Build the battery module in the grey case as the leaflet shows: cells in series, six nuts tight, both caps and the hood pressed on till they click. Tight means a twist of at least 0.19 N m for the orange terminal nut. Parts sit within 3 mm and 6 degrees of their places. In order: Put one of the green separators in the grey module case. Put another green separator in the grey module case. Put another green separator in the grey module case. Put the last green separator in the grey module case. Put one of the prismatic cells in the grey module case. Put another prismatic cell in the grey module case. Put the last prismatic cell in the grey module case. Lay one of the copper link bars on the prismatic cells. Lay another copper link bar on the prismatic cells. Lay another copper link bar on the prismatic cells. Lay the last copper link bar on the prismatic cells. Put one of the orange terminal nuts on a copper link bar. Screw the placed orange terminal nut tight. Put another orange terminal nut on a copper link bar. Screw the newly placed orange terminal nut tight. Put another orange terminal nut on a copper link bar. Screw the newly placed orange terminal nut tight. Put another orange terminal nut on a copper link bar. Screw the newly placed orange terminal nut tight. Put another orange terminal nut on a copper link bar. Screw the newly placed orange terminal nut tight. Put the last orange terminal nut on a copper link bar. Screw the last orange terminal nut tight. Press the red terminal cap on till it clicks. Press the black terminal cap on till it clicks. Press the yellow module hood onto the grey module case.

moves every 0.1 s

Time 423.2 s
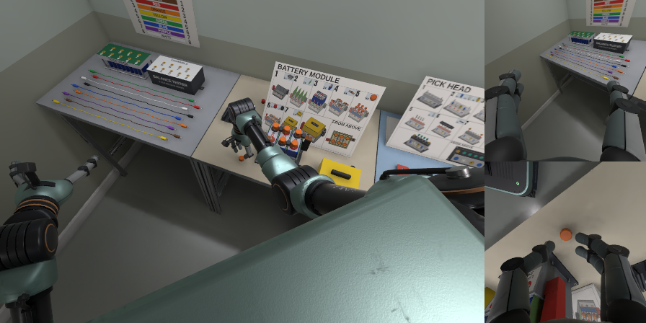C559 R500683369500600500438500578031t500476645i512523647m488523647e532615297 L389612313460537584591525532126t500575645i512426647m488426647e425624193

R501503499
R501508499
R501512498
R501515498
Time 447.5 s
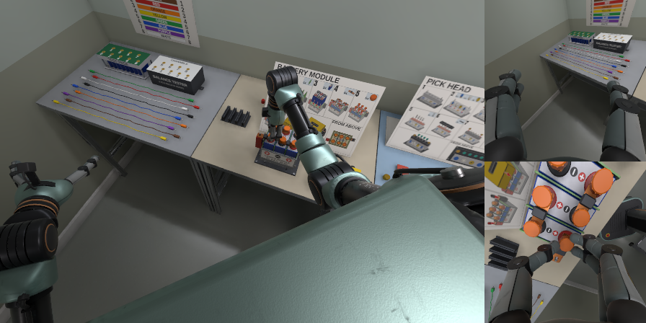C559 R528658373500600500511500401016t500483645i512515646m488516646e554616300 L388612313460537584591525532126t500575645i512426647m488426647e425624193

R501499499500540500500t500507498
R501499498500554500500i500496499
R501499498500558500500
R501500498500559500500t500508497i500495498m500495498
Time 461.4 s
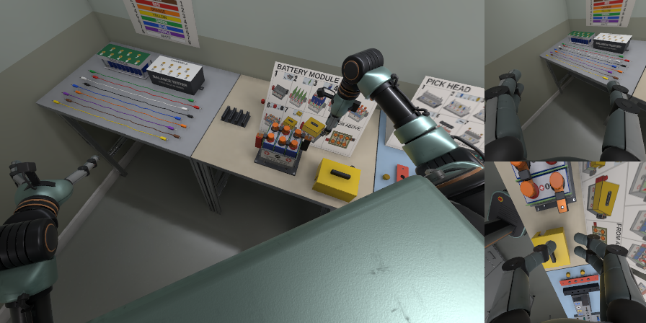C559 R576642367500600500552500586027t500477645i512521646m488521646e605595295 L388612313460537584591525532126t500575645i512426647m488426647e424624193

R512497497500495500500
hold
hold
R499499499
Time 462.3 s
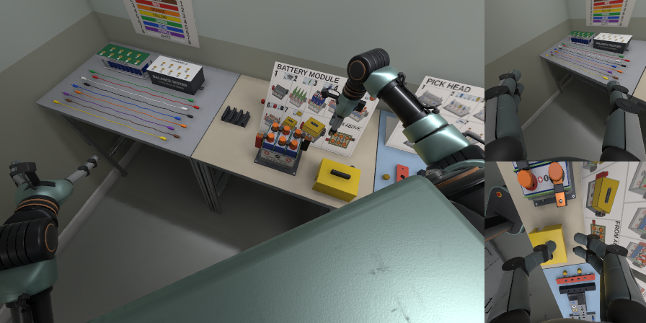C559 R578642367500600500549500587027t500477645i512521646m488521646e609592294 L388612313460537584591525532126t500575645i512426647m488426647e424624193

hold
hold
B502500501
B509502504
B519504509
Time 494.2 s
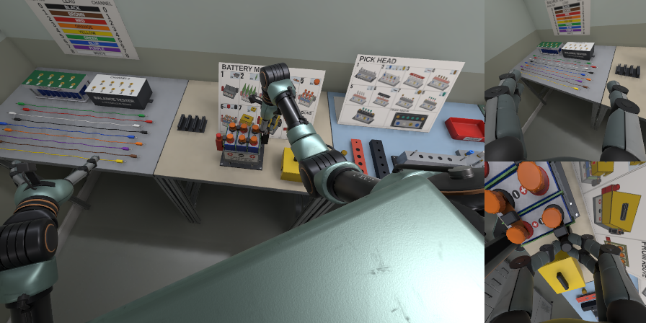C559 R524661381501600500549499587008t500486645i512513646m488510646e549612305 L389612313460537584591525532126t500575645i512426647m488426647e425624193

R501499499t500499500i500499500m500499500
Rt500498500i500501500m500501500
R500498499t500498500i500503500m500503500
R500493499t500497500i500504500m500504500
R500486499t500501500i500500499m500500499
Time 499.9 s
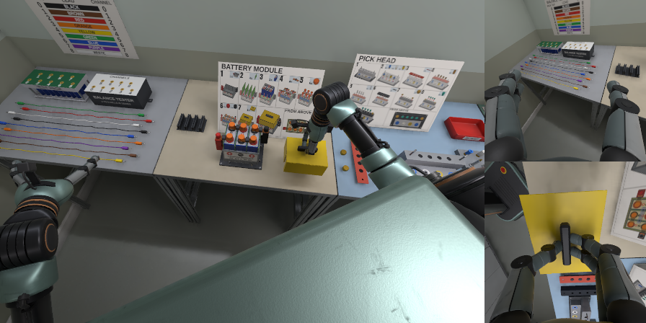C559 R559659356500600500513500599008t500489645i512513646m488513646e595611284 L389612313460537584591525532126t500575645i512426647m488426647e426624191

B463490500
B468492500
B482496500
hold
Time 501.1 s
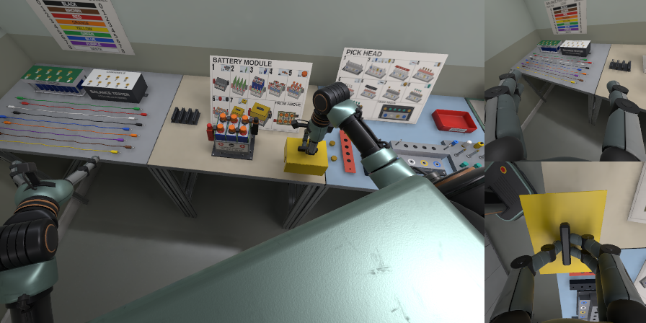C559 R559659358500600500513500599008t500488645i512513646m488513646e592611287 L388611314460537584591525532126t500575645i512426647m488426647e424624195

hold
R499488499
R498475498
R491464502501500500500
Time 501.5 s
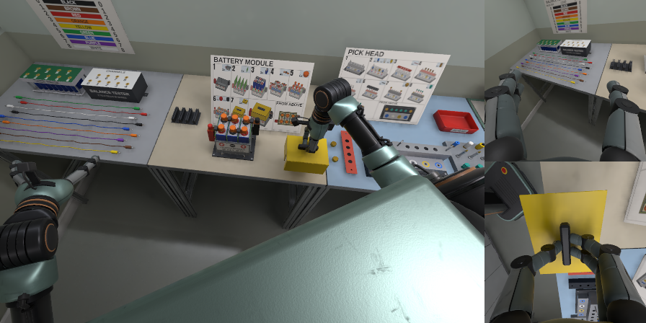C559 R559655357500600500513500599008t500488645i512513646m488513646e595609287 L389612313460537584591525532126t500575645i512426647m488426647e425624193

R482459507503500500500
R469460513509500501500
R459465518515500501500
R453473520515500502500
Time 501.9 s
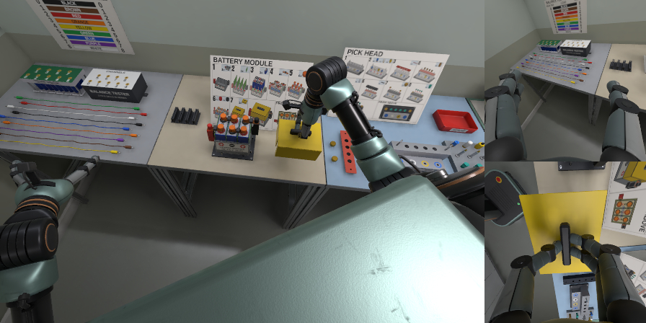C559 R547639363499599512513488598008t500488645i512513646m488513646e584612293 L388612313460537584591525532126t500575645i512426647m488426647e424624193

R451480520513500503500
R449486522509500504500
R450490523504500503500
R449493524500500502500
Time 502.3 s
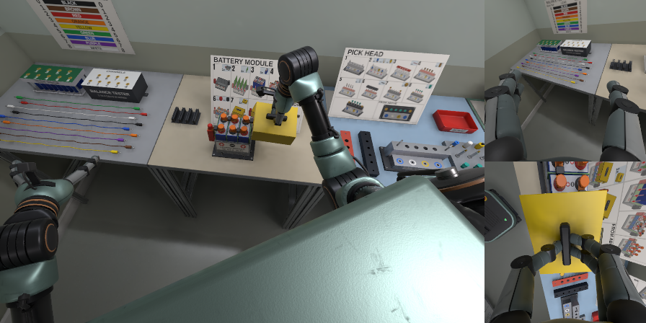C559 R526633374494597524514477596008t500488645i512513646m488513646e559617298 L388612313460537584591525532126t500575645i512426647m488426647e425624193

R449495525496500501500
R451496524492500499500
R455496522489500498500
R461499519488500497500
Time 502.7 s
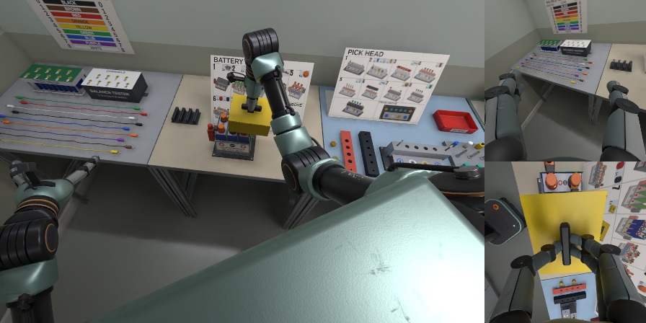C559 R506632384495599513514487598008t500488645i512513646m488513646e536607308 L389612313460537584591525532126t500575645i512426647m488426647e425624193

R467501516490500496500
R471503513491500497500
R478505509495500498500
R486508506498500499500
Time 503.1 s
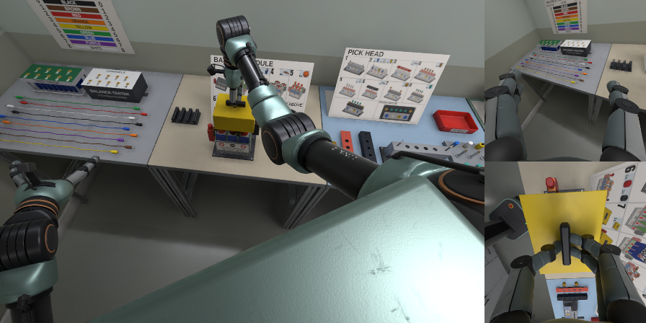C559 R493634390500600500513500599008t500488645i512513646m488513646e525592318 L389612313460537584591525532126t500575645i512426647m488426647e425624193

R494506502
R499501500
hold
hold
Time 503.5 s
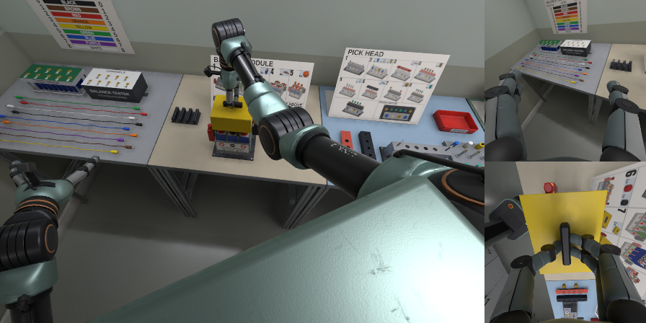C559 R491636390501600500513500599008t500488645i512513646m488513646e524590319 L389612313460537584591525532126t500575645i512426647m488426647e425624193

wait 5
Rt500529483i500475487m500475487
hold
R501498498
hold
hold
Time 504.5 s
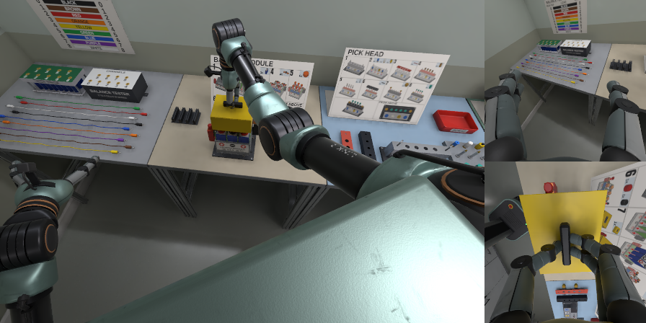C559 R492636390500600500513500599008t500488645i512513646m488513646e524590318 L389612313460537584591525532126t500575645i512426647m488426647e425624193

R501499497501500500500
R502500496
R502502496501500501500
R502504497501500501500
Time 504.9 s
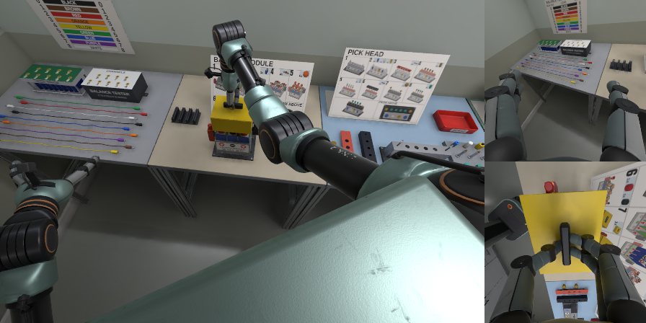C559 R492637390500600501513499599008t500488645i512513646m488513646e524592317 L389612313460537584591525532126t500575645i512426647m488426647e425624193

R501507498
R501510498
R501511498
R501510498
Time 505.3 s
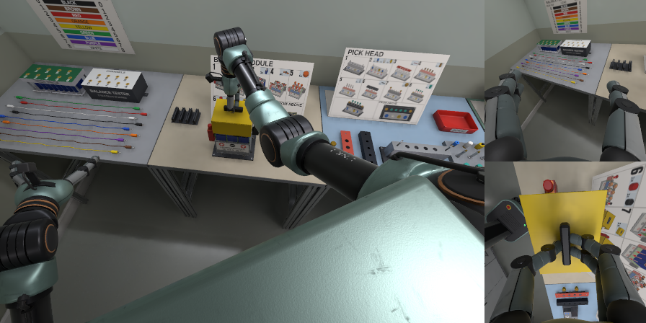C559 R492641389500600501513499599008t500488645i512513646m488513646e524594316 L389612313460537584591525532126t500575645i512426647m488426647e425624193

R501507499
R501504499
R501503499
R501503499
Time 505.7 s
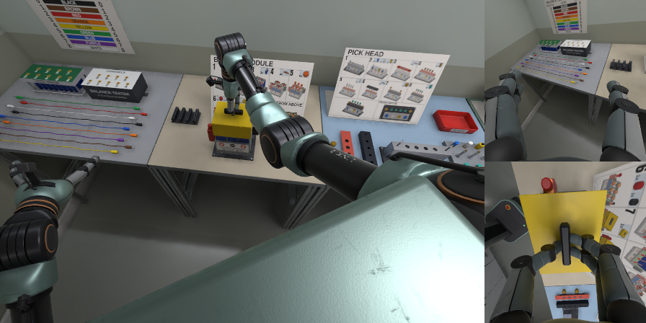C559 R492644389500600501513499599008t500488645i512513646m488513646e525594316 L389612313460537584591525532126t500575645i512426647m488426647e425624193

R501503499
R500503499
hold
R501499498
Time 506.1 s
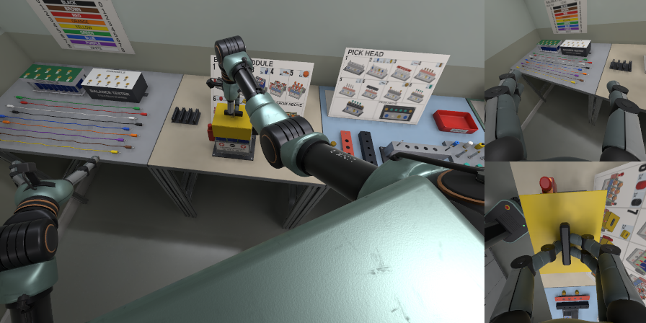C559 R492646389500600501513499599008t500488645i512513646m488513646e525594316 L389612313460537584591525532126t500575645i512426647m488426647e425624193

hold
hold
R501504499
R501509499
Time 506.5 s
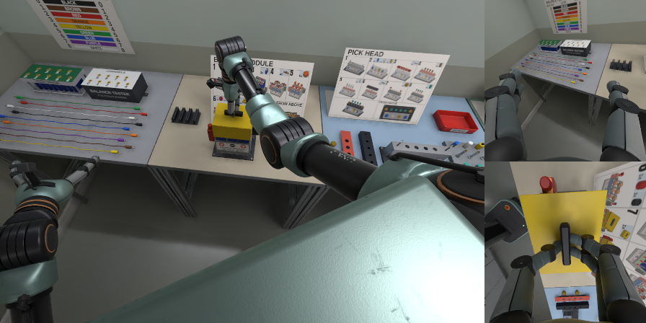C559 R492647389500600501513499599008t500488645i512513646m488513646e525595316 L389612313460537584591525532126t500575645i512426647m488426647e425624193

R501511499
R501510498
R501508498
R500506498
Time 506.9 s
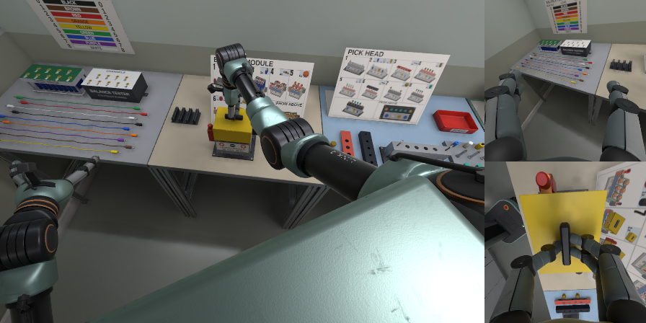C559 R492652389500600501513499599008t500488645i512513646m488513646e525595315 L389612313460537584591525532126t500575645i512426647m488426647e425624193

R500505499
R501506499
R501507498
R501510498t500528484
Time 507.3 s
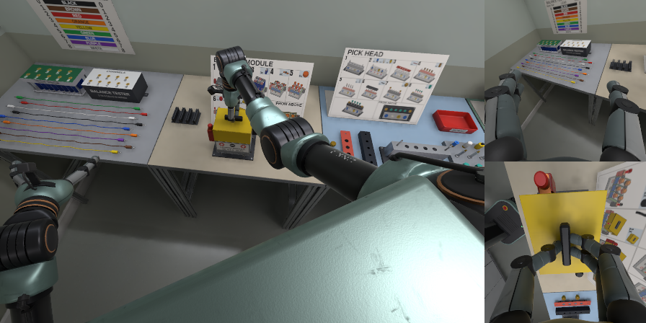C559 R492653390499600502513498599007t500488645i512513646m488513646e525595317 L389612313460537584591525532126t500575645i512426647m488426647e425624194

R501512499
R502513498
Rt500530481i500477489m500477489
hold
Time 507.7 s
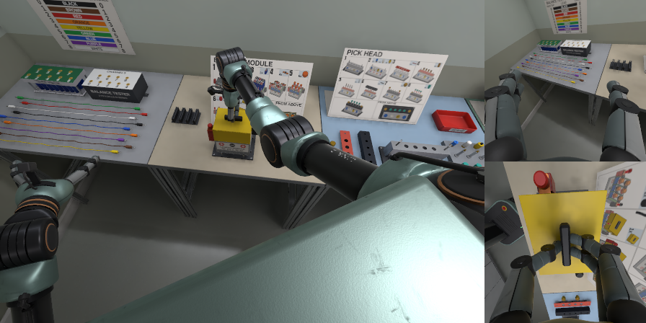C559 R491654391499600503513498599007t500489644i512513646m488513646e524594318 L388612314460537584591525532126t500575645i512426647m488426647e425624195

hold
R501508499
R501503499
R501499499
R501496499
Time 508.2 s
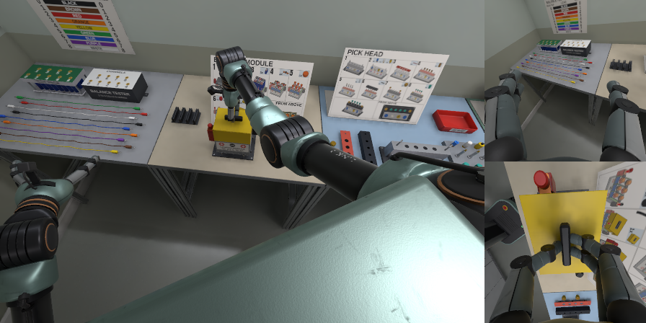C559 R492653390500600502513498599007t500489644i512513646m488513646e525594317 L388612314460537584591525532126t500575645i512426647m488426647e425624194

R501495498
hold
hold
R501497498t500524487i500482492m500482492
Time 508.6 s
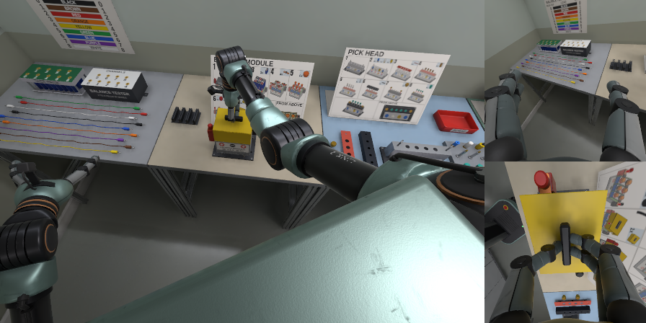C559 R492653389500600501513499599008t500489644i512513646m488513646e525595315 L389612313460537584591525532126t500575645i512426647m488426647e425624192

R501499498t500508497i500493498m500493498
Rt500499500i500501500m500501500
Rt500498500i500502500m500502500
Rt500497499i500503499m500503499
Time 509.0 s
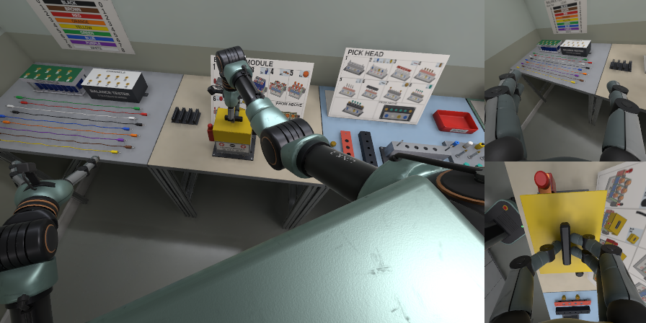C559 R492653389500600502513498599012t500486645i512515647m488515647e525595316 L389612313460537584591525532126t500575645i512426647m488426647e425624193

R501498498t500496499i500503499m500503499
R501493498t500491500i500508500m500508500
R501487499t500494501i500505501m500505501
R501479499t500488501i500512501m500512501
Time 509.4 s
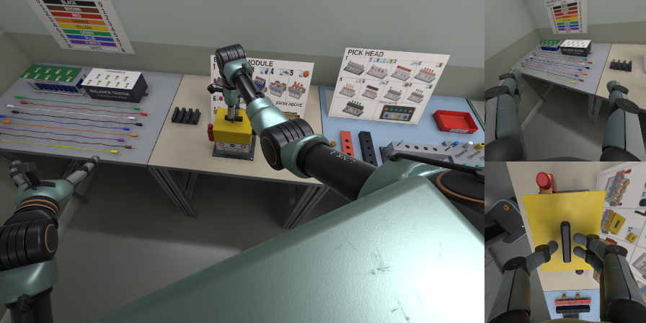C559 R492651389500600501513499599025t500479645i512521646m488521646e525595315 L389612313460537584591525532126t500575645i512426647m488426647e425624193

R503473498501500500500t500482501i500517501m500517501
R511473493503500500500i500515500m500515500
R520477486505500501500
R530481481508500502500
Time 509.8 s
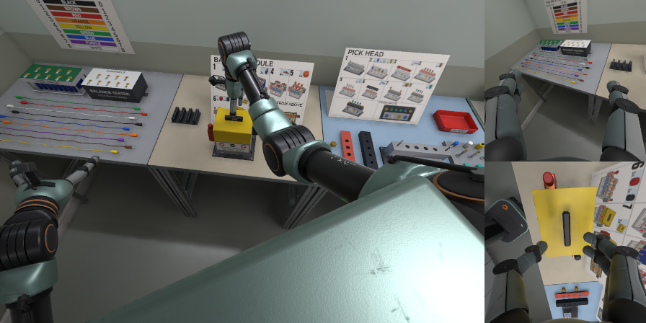C559 R496640387499600506513494599057t500463646i512536647m488536647e528600312 L389612313460537584591525532126t500575645i512426647m488426647e425624193

R536484477509500503500
R542486473510500503500t500499500
R545487472511500503500
R543489473511500502500
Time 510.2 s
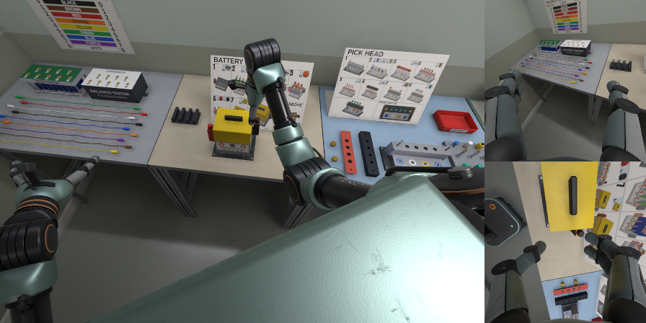C559 R511634377494598521514480597060t500461646i512538647m488538647e542615300 L389612313460537584591525532126t500575645i512426647m488426647e425624193

R539490476509500502500
R531492480507500502500
R522495486505500501500
R512497492503500501500
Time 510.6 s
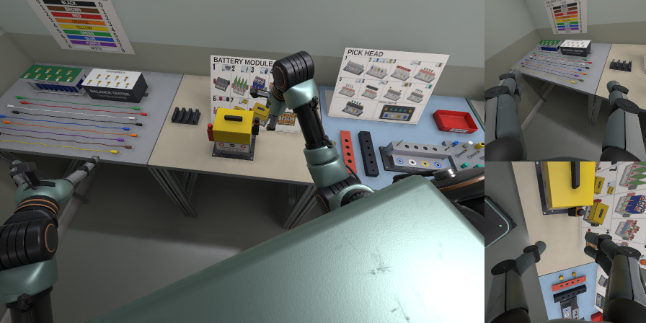C559 R524631369492594532514469594060t500461646i512538647m488538647e559620292 L388612313460537584591525532126t500575645i512426647m488426647e424624193

hold
R501499499
hold
hold
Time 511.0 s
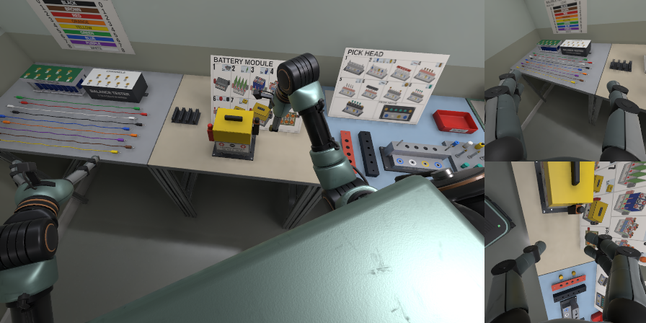C559 R526631369492594533515468594060t500461646i512538647m488538647e562620291 L388612313460537584591525532126t500575645i512426647m488426647e425624193

L501499498
hold
hold
hold
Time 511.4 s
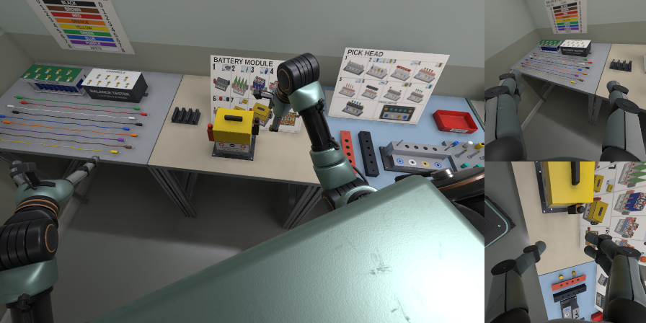C559 R525631369492594533515468594060t500461646i512538647m488538647e562620291 L388612313460537584591525532126t500575645i512426647m488426647e425624193

hold
hold
hold
hold
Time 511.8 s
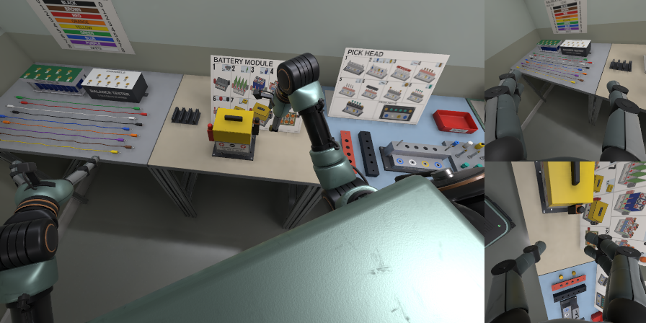C559 R525631369492594533515468594060t500461646i512538647m488538647e562620291 L389612313460537584591525532126t500575645i512426647m488426647e425624193

hold
hold
hold
hold
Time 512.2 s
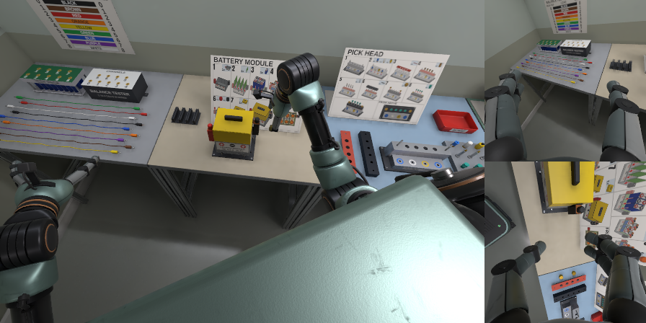C559 R525631369492594533515468594060t500461646i512538647m488538647e562620291 L389612313460537584591525532126t500575645i512426647m488426647e425624193

done
